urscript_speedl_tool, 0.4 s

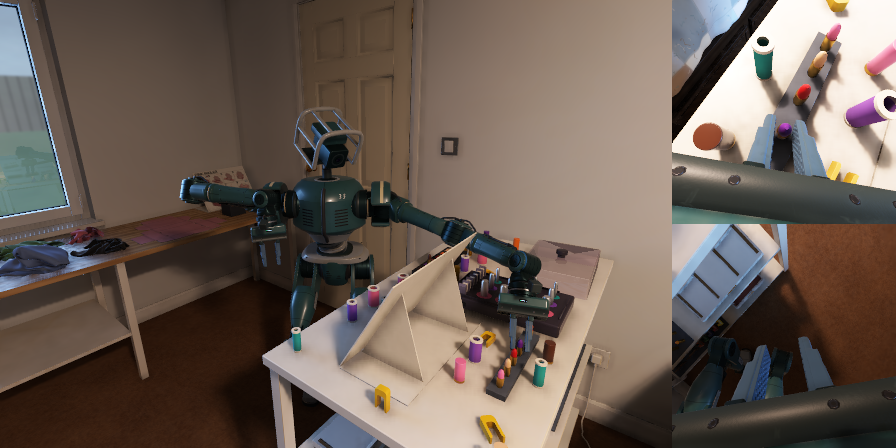R -227 472 1122, 6 98 -20, -96 0 -29, 33. L 430 564 769, -24 78 -58, -91 2 41, 20. Base. Camera 603, -1 30 96, 100 3 0

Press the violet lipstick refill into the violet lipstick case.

speedl(in_tool([0.000, 0.000, 0.000, 0.00, 0.00, 0.00]), a=5) # right
rq_move(178) # right
speedl(in_tool([0.000, 0.000, 0.000, 0.00, 0.00, 0.00]), a=5) # left
rq_move(238) # left
set_base([0.000, 0.000, 0.000])
